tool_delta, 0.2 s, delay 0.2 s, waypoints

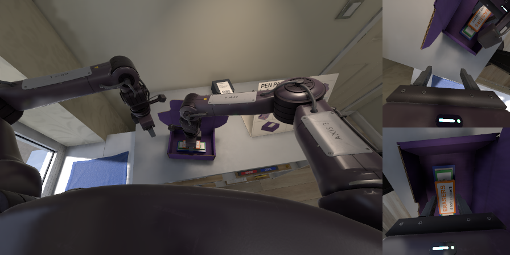R 1 650 296, 0 100 0, 4 0 100, 48. L -185 533 322, 0 100 0, 43 0 -90, 71. Base. Camera 1486, 0 86 52, 100 0 0

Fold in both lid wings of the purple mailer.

R500500502500500500513 L500500500500500500500 B500500500
